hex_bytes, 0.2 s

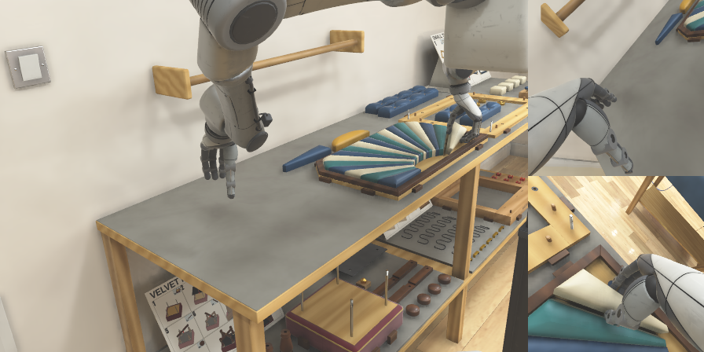R 622 541 1603, -34 92 22, 78 40 -47, 34, tips 14 24 134, 25 74 136, 7 74 135, -11 74 132. L -115 429 1032, 0 100 0, 36 0 -93, 104, tips 9 10 133, 25 -112 135, 6 -113 135, -11 -113 131. Base. Camera 1403, -2 38 93, 100 7 0

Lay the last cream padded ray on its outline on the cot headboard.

80780080D800800800A9B8007E57F380180D7F380081B80080081A801800800800800800800000800800800800800800800800800800800800800800800
